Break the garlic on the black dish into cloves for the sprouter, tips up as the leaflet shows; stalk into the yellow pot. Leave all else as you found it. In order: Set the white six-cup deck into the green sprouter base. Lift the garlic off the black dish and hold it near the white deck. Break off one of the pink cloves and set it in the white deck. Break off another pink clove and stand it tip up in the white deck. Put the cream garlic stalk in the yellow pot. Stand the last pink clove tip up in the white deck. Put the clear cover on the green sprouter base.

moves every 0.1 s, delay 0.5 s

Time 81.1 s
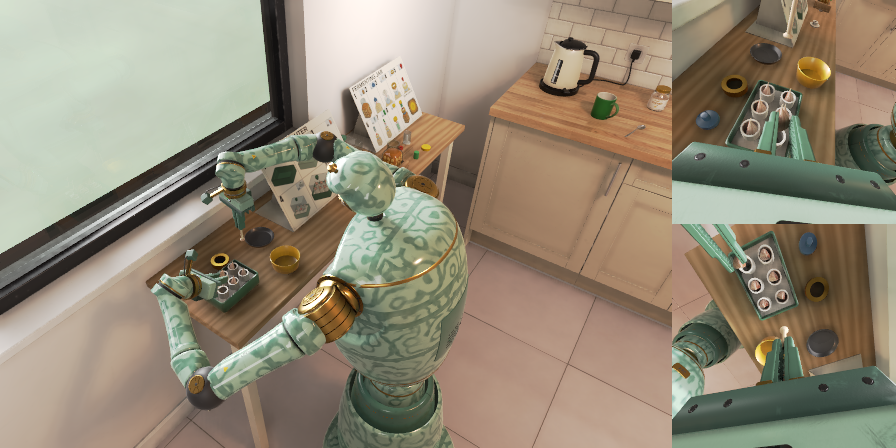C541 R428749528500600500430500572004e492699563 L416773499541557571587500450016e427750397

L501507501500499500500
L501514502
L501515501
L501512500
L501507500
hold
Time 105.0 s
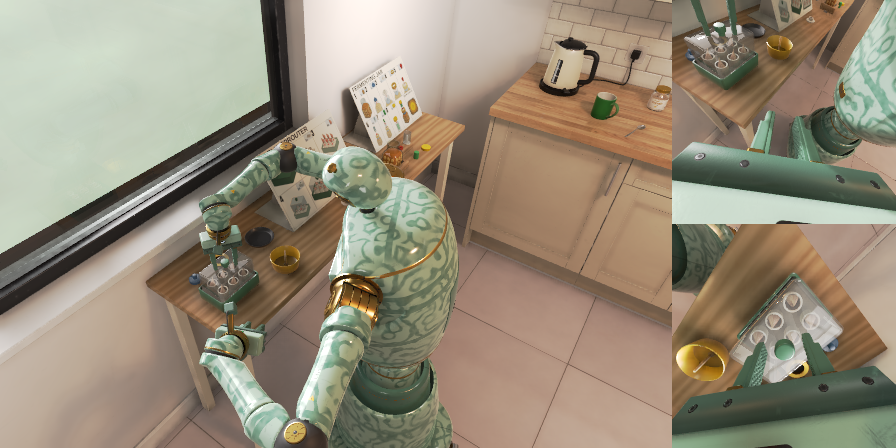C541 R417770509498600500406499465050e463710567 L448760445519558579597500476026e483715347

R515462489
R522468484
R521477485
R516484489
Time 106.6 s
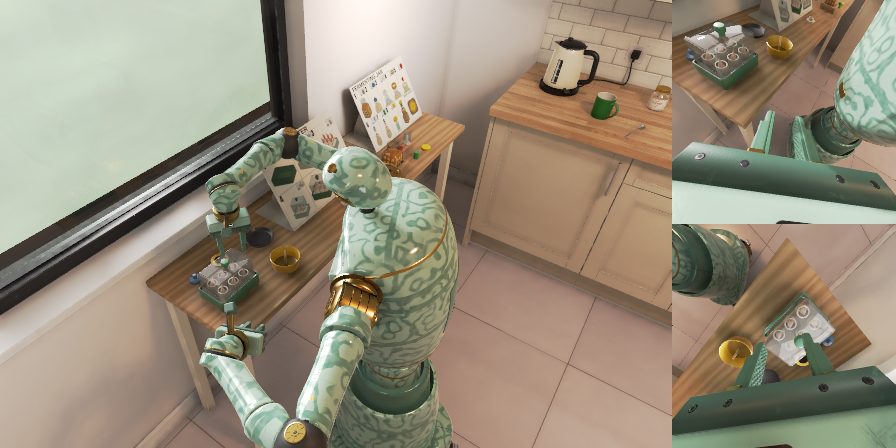C541 R427748502498600500406499465050e464696565 L448760445519558579597500476026e483715347

hold
hold
hold
hold
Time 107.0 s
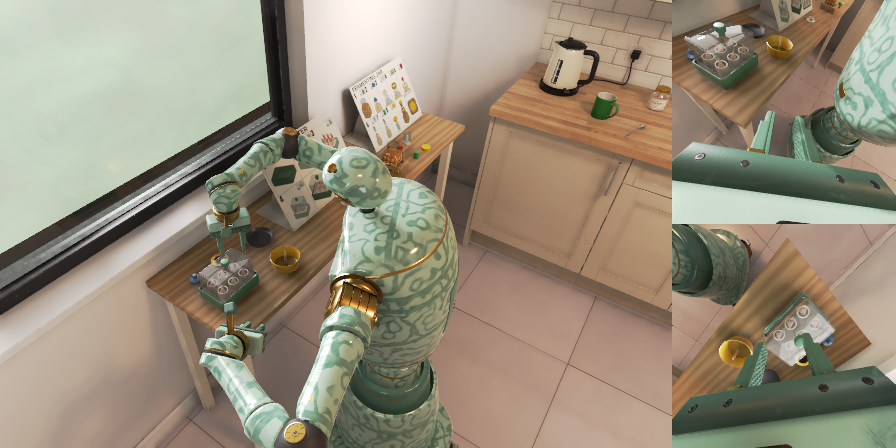C541 R427748502498600500406499465050e464696565 L448760445519558579597500476026e483715347

done
